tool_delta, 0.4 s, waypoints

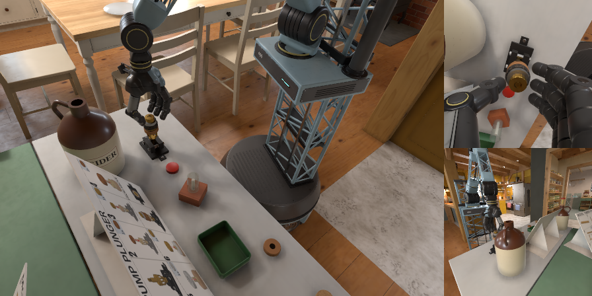R -202 606 723, 0 100 0, 60 0 80, 40, tips 0 -33 176, 30 31 178, 0 31 178, -30 31 178. Camera 767, 5 72 69, 100 -7 0

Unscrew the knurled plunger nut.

R500499500500500499490t500505500i500495500m500495500r500495500
